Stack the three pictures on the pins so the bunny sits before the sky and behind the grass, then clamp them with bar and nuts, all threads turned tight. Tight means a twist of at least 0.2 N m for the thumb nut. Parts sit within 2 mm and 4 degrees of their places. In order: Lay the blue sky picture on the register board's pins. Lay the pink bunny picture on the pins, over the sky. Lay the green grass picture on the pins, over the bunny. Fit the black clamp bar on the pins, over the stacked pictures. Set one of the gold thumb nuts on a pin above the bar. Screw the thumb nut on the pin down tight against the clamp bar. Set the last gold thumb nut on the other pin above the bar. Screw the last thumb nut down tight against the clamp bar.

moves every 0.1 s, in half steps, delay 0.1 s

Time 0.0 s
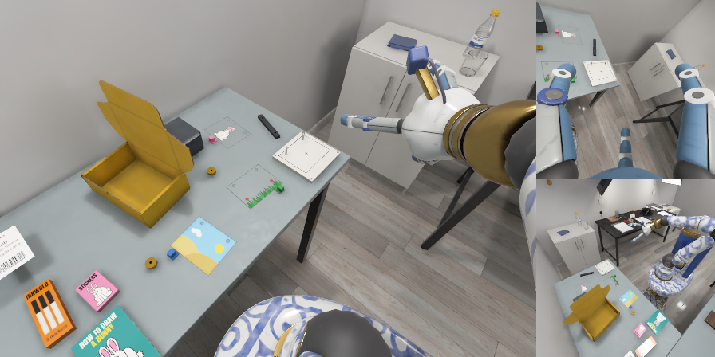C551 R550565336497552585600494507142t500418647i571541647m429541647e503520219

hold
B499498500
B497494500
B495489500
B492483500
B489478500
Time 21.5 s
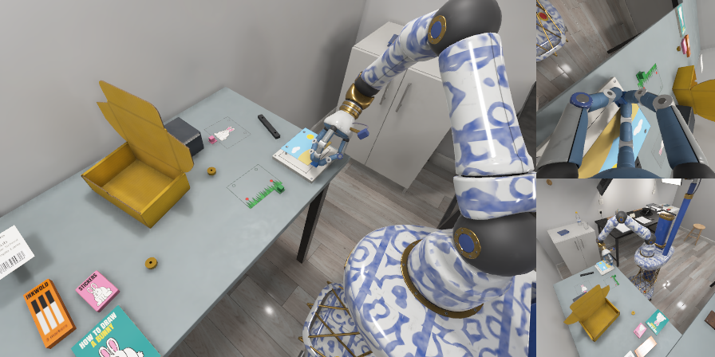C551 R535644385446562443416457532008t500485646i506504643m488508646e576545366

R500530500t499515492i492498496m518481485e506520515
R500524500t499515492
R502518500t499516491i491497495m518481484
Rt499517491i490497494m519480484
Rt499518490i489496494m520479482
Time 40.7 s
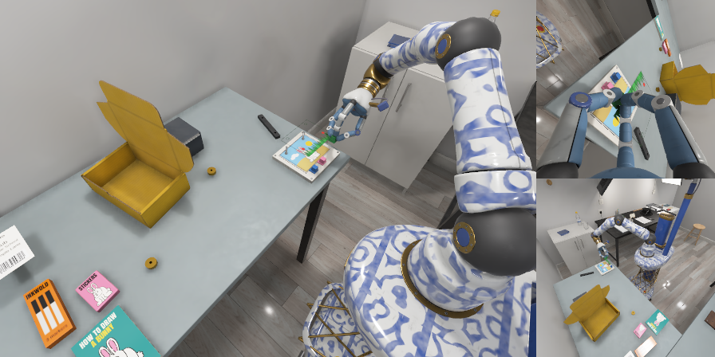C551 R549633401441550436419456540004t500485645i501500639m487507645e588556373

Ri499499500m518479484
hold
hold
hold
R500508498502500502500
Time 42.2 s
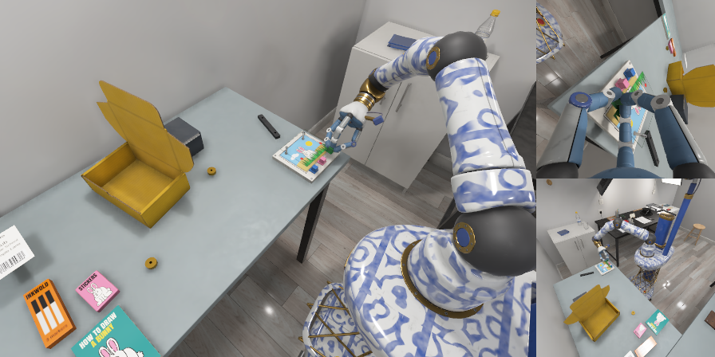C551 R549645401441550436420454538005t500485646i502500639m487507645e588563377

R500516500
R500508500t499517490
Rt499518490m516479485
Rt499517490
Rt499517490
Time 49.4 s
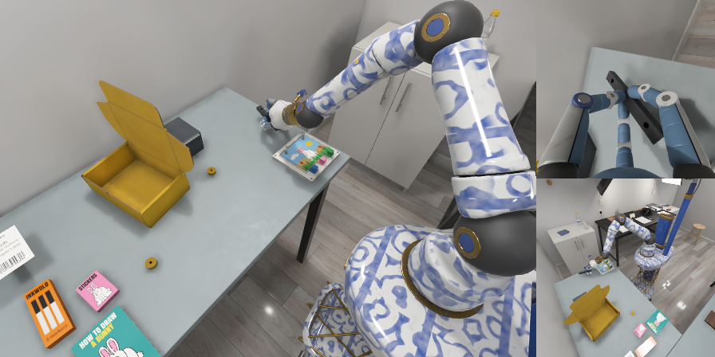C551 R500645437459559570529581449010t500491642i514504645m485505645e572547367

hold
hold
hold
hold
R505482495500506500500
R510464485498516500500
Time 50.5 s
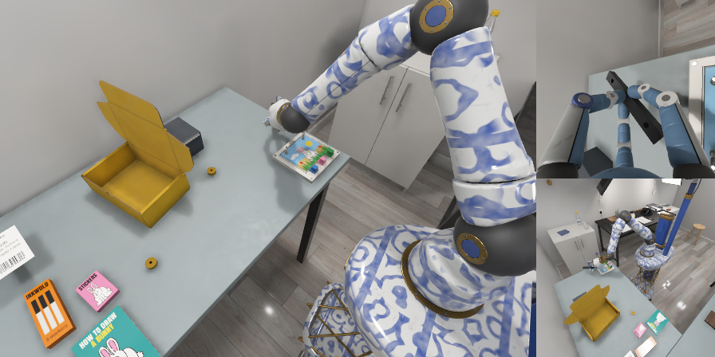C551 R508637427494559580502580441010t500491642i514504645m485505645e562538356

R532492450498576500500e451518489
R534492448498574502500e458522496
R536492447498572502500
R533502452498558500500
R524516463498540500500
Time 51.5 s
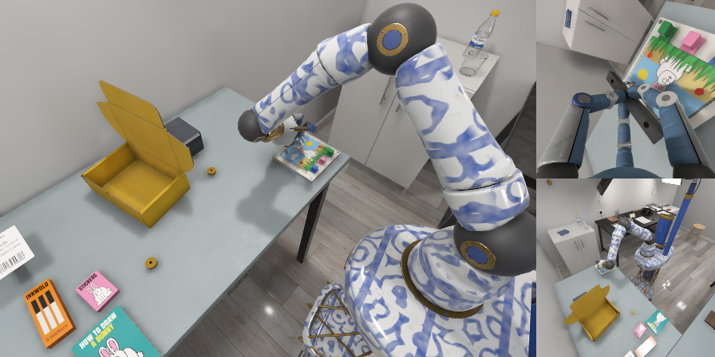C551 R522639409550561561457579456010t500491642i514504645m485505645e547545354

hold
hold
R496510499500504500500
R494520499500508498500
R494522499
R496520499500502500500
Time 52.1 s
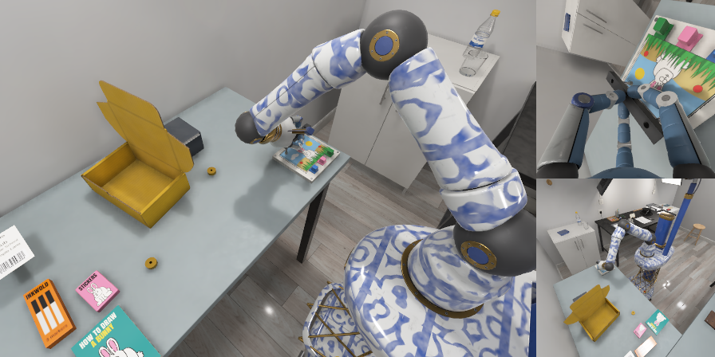C551 R521642409553561559456579458010t500491642i514504645m485505645e545547355

R500522500
R500528500
R500526500
R500520500
hold
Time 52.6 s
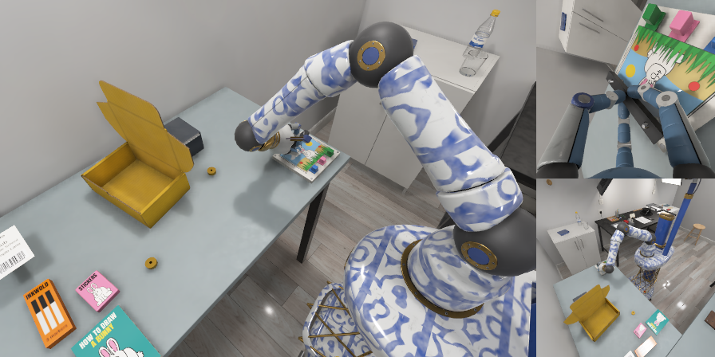C551 R521648409553561559456579458010t500491642i514504645m485505645e542552356

R500502500
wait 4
Rt500499501i492499496m509499497
R500498500t500494503i497502499m503502499
Rt500488504i504506501m498505501
Rt500488503i506507501m496505501
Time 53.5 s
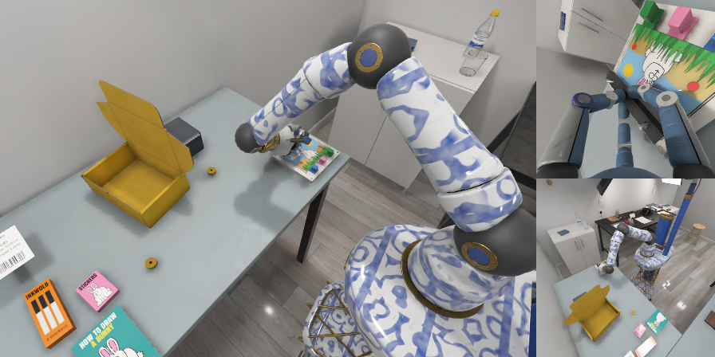C551 R521649409553561559456579458012t500489644i514504645m485506645e542553357

Ri505507501m496505501
Ri505507502
R500496498t500497500i506508502m498502500
R500480498t500493500i511512502m494503500e510490499
R496458497498500502500t500494500i512512501
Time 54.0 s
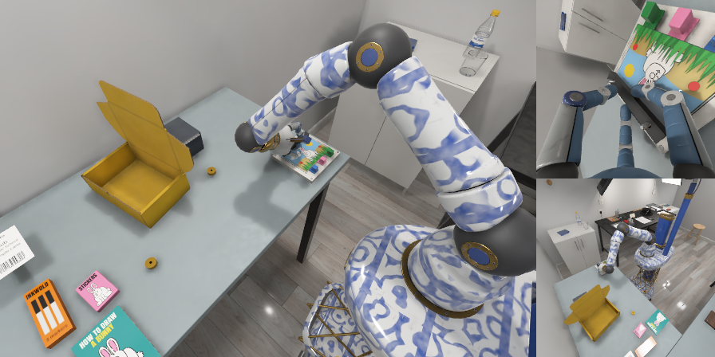C551 R521649409553561559456579458028t500477647i518509646m480512646e542552356

R481436493491500507500i506504500m496502500
R458426484484500514500i500498500
R429434471474500523500i497496500
R409452462467500530500
R395474460461498535500e506508513
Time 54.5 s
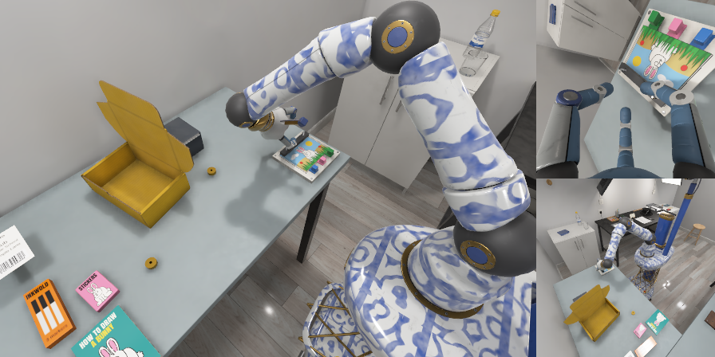C551 R512634405546573551448569449043t500471647i527516647m475514646e548543353

R389492459458498536500e500526524
R390504462458498536500e490538525
R389510459458498536500e482548524
R386518461461498535500e473558520
R388524463465498531500e461566515
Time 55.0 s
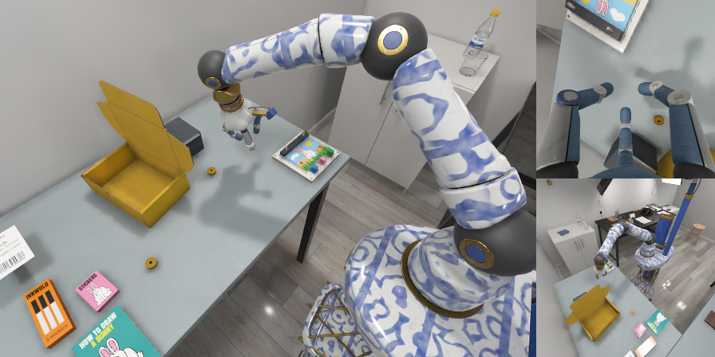C551 R482631393518596520434527430041t500471647i525515647m475514646e546550357

R398534467476500525500e451568505
R412544469486500516500e447568492
R442552479
R471554490
R492542497500500502500
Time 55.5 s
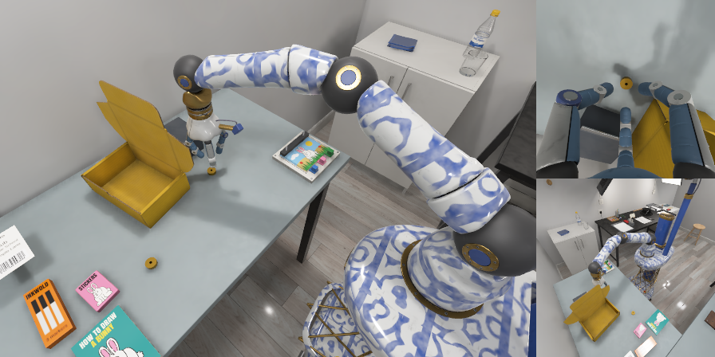C551 R458641384501600500432501426041t500471647i525515647m475514646e533567357

R498526500
R500512500
hold
hold
hold
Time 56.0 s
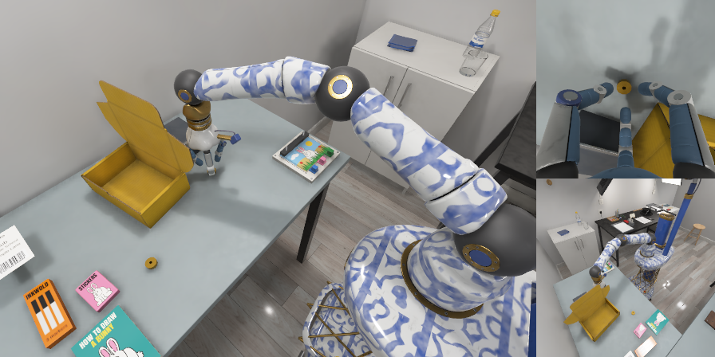C551 R456647384500600500432500426041t500471647i525515647m475514646e532570358

hold
R502514502
R501528504
R501532504
R500528502t500503500i498498500m502499500
R500522500t500505500i496497500m504498500
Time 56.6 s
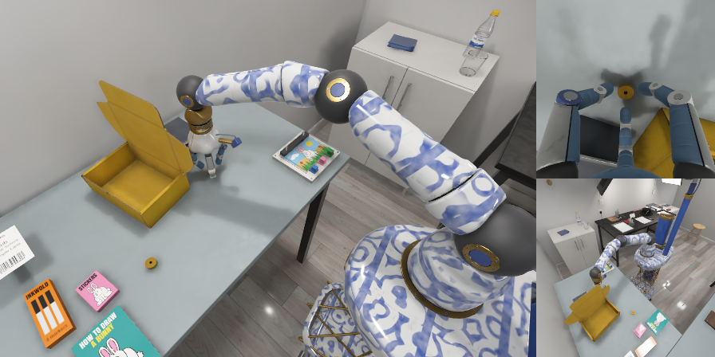C551 R456652385500600500432500426041t500471647i525515647m475514646e532573358

R500516500t500505500i496497500
Rt500505500i495498500m504498500
Rt500505500i495498500m504498500
Rt500505500i495498500m504498500
Rt500505500i495497500m504498500
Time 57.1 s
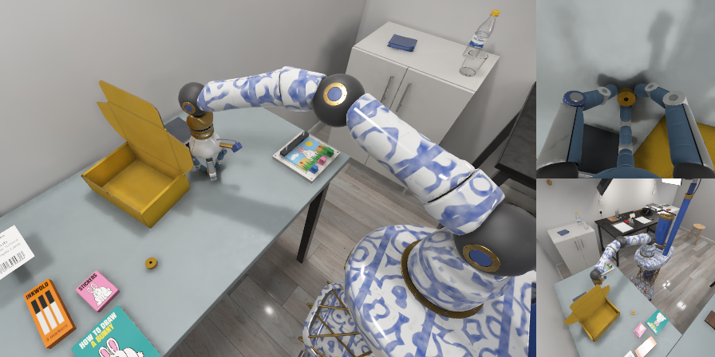C551 R456655385500600500432500426029t500478647i519511647m480512646e531575358

Rt500505500i495497500m504498500
R500498500t500501500i499499500m500499500
R500484500t500508496i489493494m510494495
R500468500t500516491i480488487m520488488
R502460498t500521488i473484481m526485483
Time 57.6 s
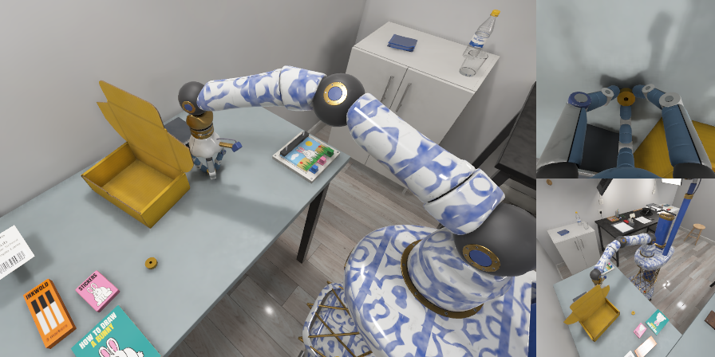C551 R456654385500600500432500426022t500482647i516510647m482510647e531574358

R500460500i474484482
R500470500
R500482500m524487484
R500492500
R500496500
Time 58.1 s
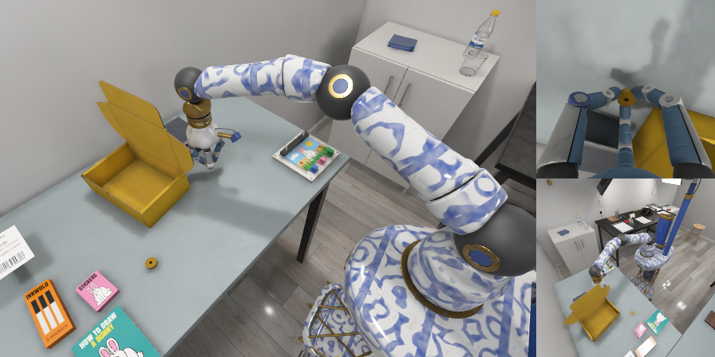C551 R456646385500600500432500426019t500484646i516510646m484508646e532570357

hold
Rm524488485
hold
hold
R510480503500494500500
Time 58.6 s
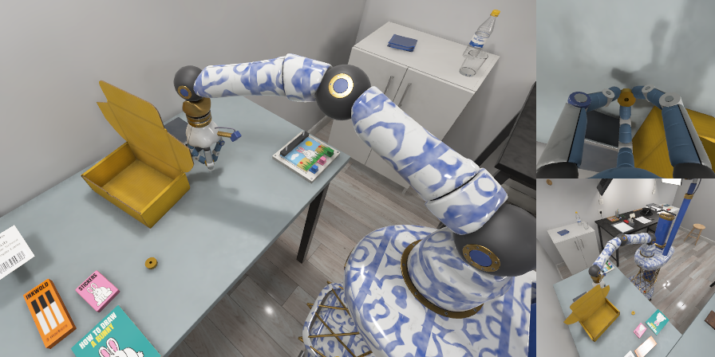C551 R456645385500600500432500426019t500484646i516510646m484509645e532569357

R523464507500486500500
R560466517500464500500e562458531
R595480526498438500500
R614484535498418500500m525489485
R616486533498406500500
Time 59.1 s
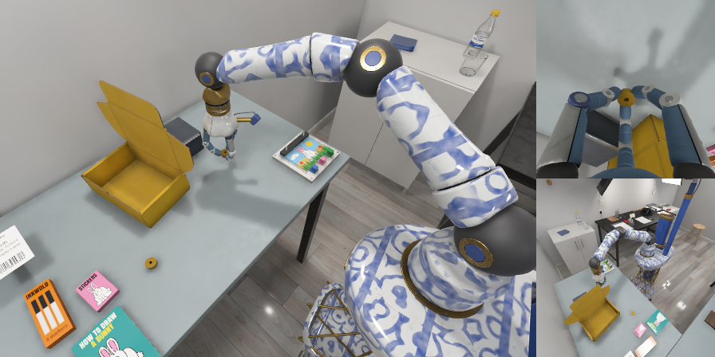C551 R472639389500600500461500408019t500484646i516510646m484509645e544561363

R612488533498402498500e603476531
R614488533498402498500e603484525
R614490533498410498500e602488519
R610492532500420498500e598488510
R587502525500442498500e576496507
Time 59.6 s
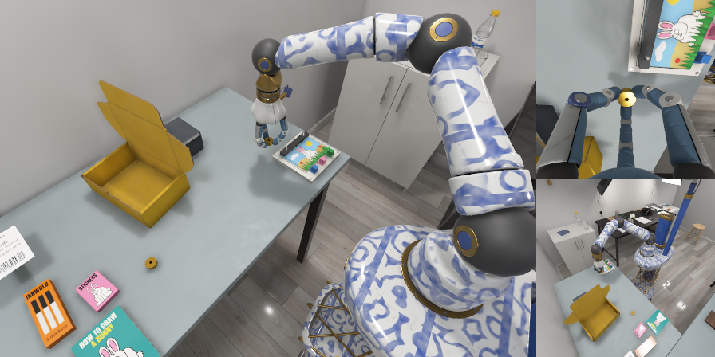C551 R502636398501600501545500411019t500484646i516509646m485510645e573554371

R560514517500464498500
R529520508498484498500
R510518503
R500510500
R500504500
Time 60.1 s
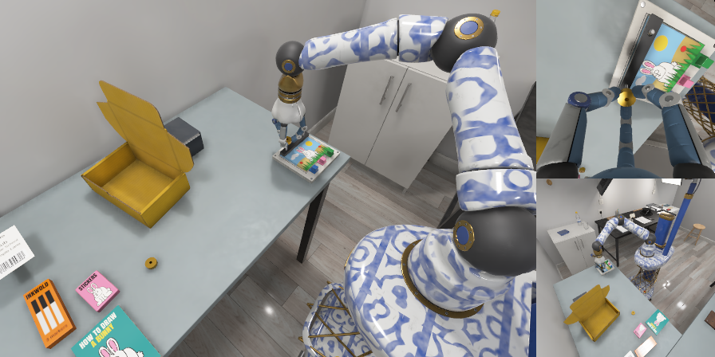C551 R513640402502600501565499424019t500484646i516509646m485510645e585554373

hold
hold
hold
R500508500500500498500
R500516500
R500518500502500498500
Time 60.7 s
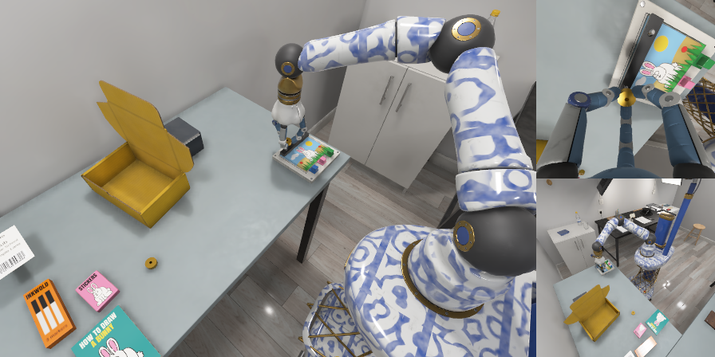C551 R513641402503600501565498424019t500484646i516509646m485510645e584555373

R502516498
R500512500
R500510500
R500506500i473485481m523487485
hold
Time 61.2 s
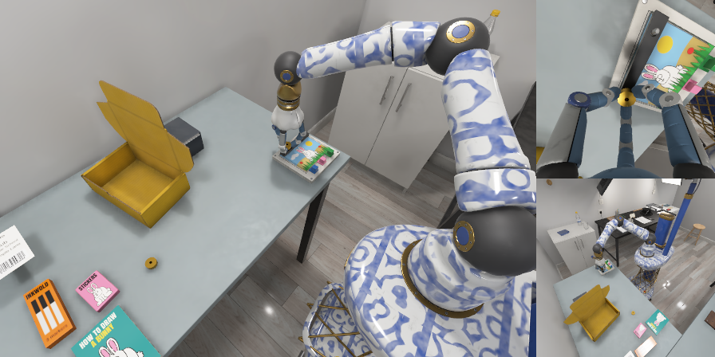C551 R514645402504600502565499424019t500484646i516509646m485510645e583556373

hold
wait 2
R500502500t501517491i475486483m522490487
R500504500t501515492i477487485m520491489
R500506500t501514493i478488486m519492490
R500504500500504500500t501514493i479488487m518492490
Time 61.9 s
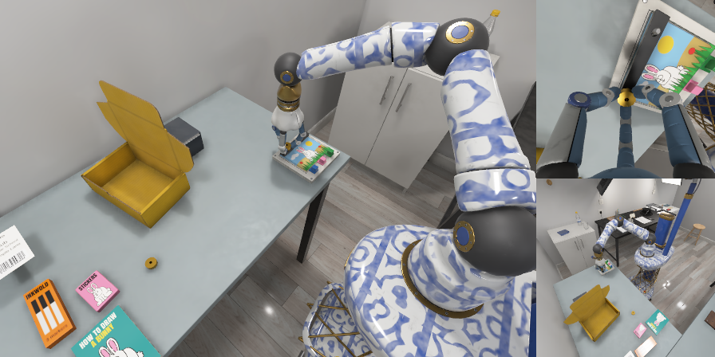C551 R514646402504600502565499424019t500484646i516510646m485509645e583557374

R500502500500532500500t501513494m517492491
R500504500502566502500t501513494i480489488
R502504500504594503500t501512494m515491492e493484491
R502502498502612502500t501512494i479490488
R500502498502618502500t501512494
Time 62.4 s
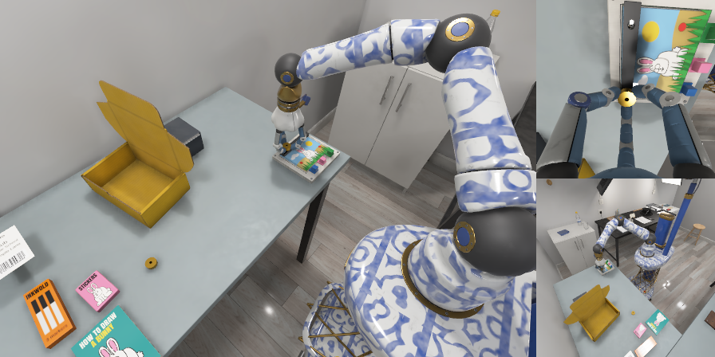C551 R513646402503600502527501404020t500483646i517509646m485510645e582554372

R500504500502620502500t501513494i480491489m515492492
R500504498502622502500e484478486
R500502498502622502500
R500502498500622502500
R498504498500620502500
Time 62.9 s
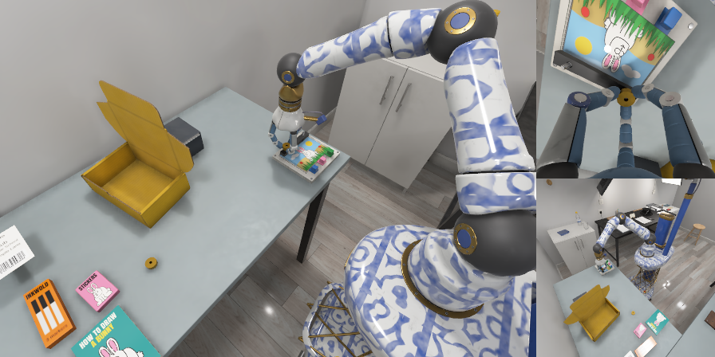C551 R514646402501600501426502433020t500483646i516509646m485509645e578547368

R498504498500618500500e478484485
R498502498500620500500
R498504500500622500500
R498504500500620500500
R498504500500618500500
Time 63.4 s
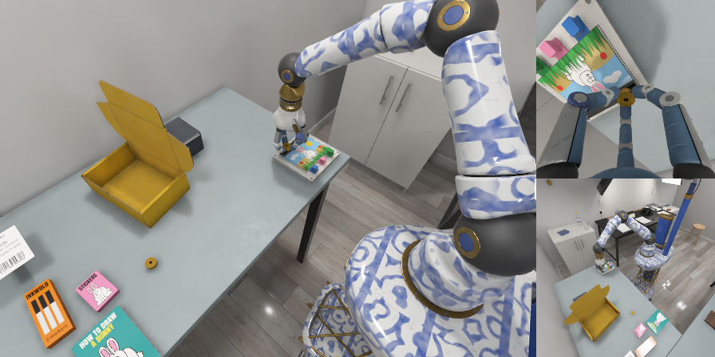C551 R514646402501600500407500538020t500483646i516509646m484509646e571542363

R498504500500620500500e474488484
R498504500500620500500
R498504500500620500500
R498504500500620498500
R498504500500620498500e472494482
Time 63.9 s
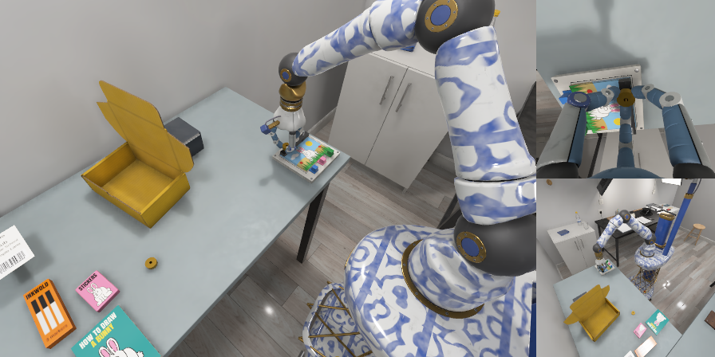C551 R514646402500600500492500600020t500483646i516509646m484509646e564538357

R498504500500622500500
R498504500500620500500
R500504500500620498500
R500504502500622498500
R500504500500620498500e474498482
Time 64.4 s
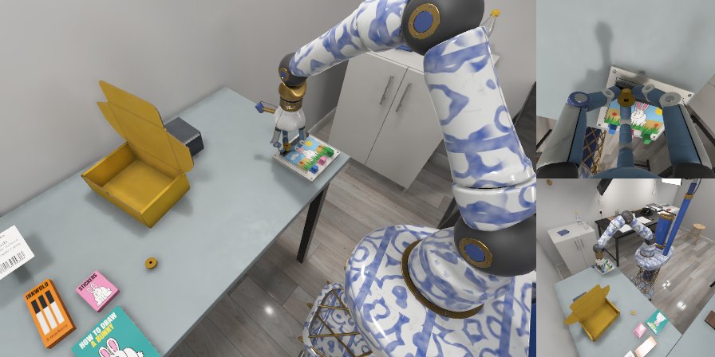C551 R514646402499600500586501551020t500483646i516509646m484509646e556536352

R500504500500618498500t501510496i486493493m512494495
R500504500500604498500t500503499i495497498m504498499
R500504500500584498500t500499500i501500500m499500500
R502504500500548500500t500499500i501501500m499500500
R502504500500518500500t500498500i501501500m498501500
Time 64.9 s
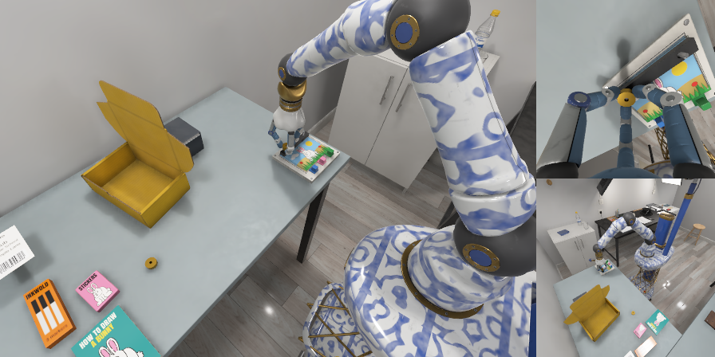C551 R513646402500600500590500457022t500482646i517510646m483510646e549536347

Rt500498500i501501500m498501500
Rt500494500i504503500m495503500
Rt500493500i504503500
Ri504502500
R500500500500494500500t500498500
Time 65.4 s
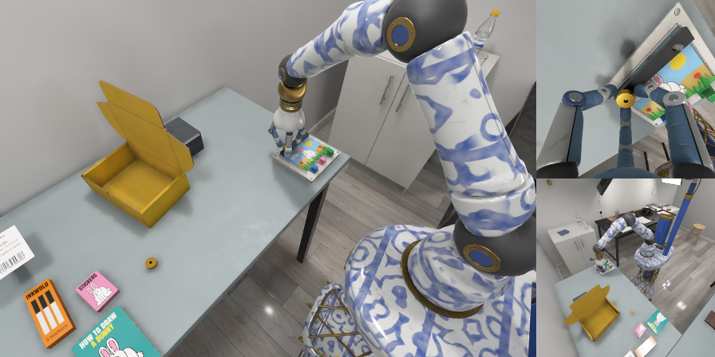C551 R514647402500600500586500449032t500476647i520512646m479512646e549536347

R500500500500468500500
R500498500500436500500
R500498500500406500500i501501500e528498518
R500500500500390502500
R500500500500384502500i501500500
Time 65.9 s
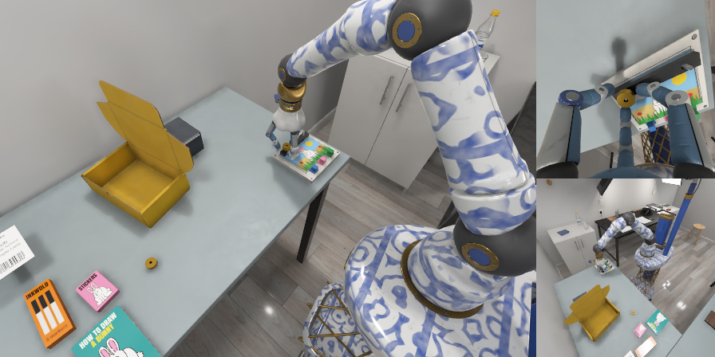C551 R514646402500600500600500491036t500474647i522513646m477513646e552536349

R500498500500382500500
R500498500500382500500
R500498500498382502500
R502500500498380502500e535508523
R502500500500382500500
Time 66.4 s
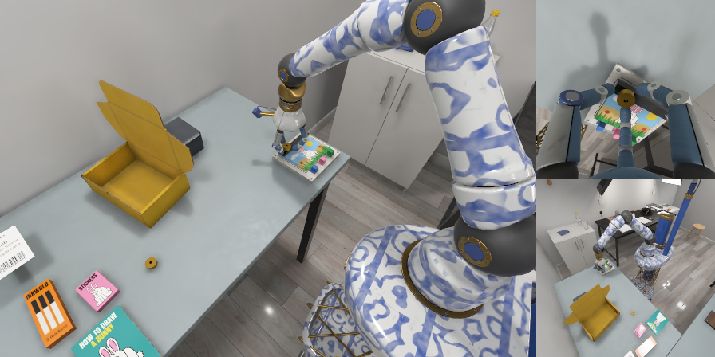C551 R513646402500600500554500584037t500474647i523513646m477513646e559536354

R500500500500382500500
R498498500500382502500e531512523
R500498500500382502500
R502498500498382500500
R500498500500382500500
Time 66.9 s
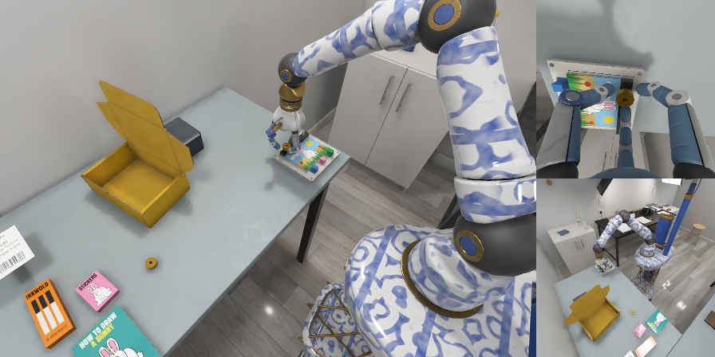C551 R514646402500600500448500586037t500474647i523513646m477513646e567539360

R500500500500382502500e531518523
R500500498500382502500
R500500500500382500500
R498498500500382500500e525524520
R500498500500382500500
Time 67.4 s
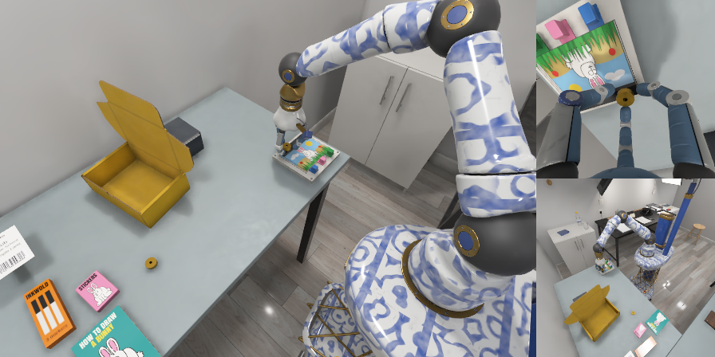C551 R514646402500600500400500493037t500474647i523513646m477513646e574543365

R502498500500382500500
R500500498500382500500
R500500498500382500500e525528520
R500500500500382500500
R500500502500382502500
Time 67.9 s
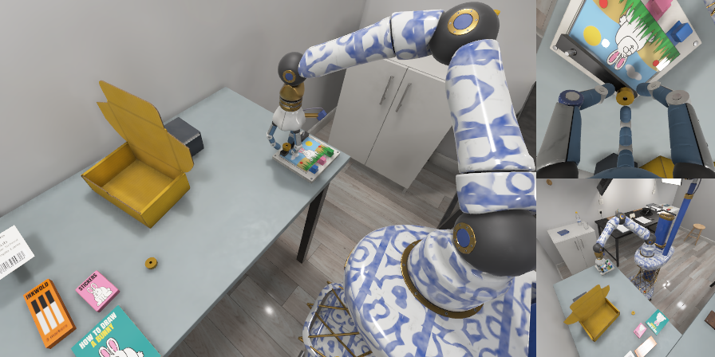C551 R514646401500600500461500408037t500474647i523513646m477513646e581550370

R500500500500384502500t500503500i498499500m502499500
R500498498500398500500t500505500i496498500m504498500e516524513
R500498500500418500500t500505500
R500500500500452500500t500505500i496498500m504498500
R500500500t500505500i496498500m504498500
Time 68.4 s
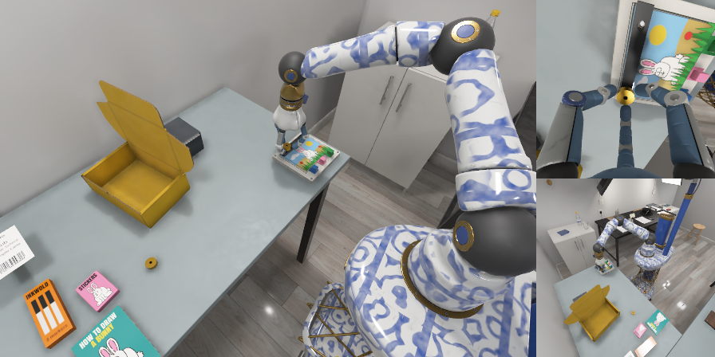C551 R514646401500600500555500416030t500478647i521511646m480512646e586557374

R500500500500498500500t500505500i496498500m504498500
R500500500500500500500t500500499i499499500m504498500
Rt500501500m500499500
R500500500500506500500t500507498i493496497m506496497
R500500500500534500500t500512495i486492493m512493493
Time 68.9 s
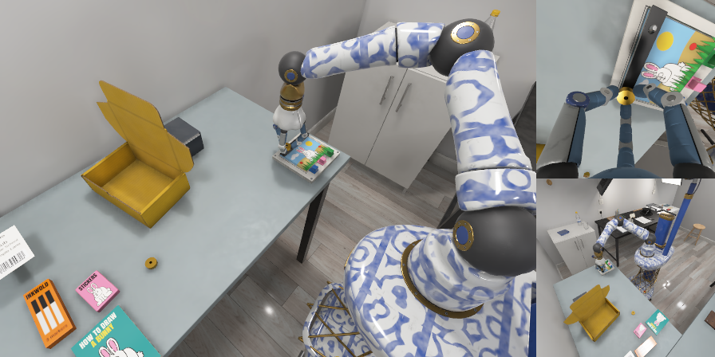C551 R514645401500600500561500421024t500480647i519510647m484510647e586557374

R500500500500564500500
R500500498500592500500e489480490
R500500498500610500500t500511495m511492494
R500500500500616498500t500512494i485493492m512491493
R500498498500618498500t500514493i483492491m514490492e480476485
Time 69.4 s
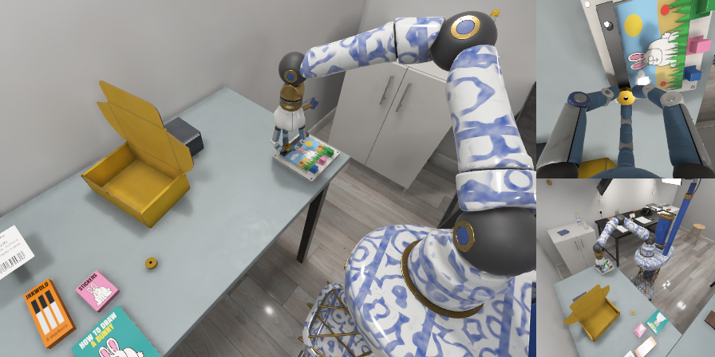C551 R514646402500600500501500400021t500482646i517509646m485510646e583552372

R500498498500618500500i483491491m515489491
R500500498500620500500
R500500498500620500500
R500498498500620500500
R500498498498618500500e478482483
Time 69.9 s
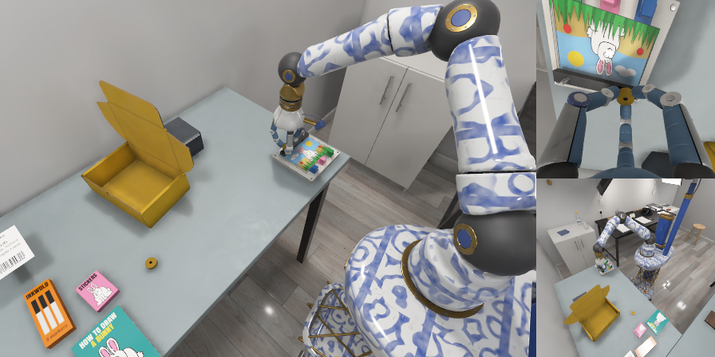C551 R514646402500600501411500455020t500482646i516509646m485509646e577545367

R500500500498618500500
R500500498500618500500
R500498498500618498500
R500500498500618498500e474486482
R500500498500620500500
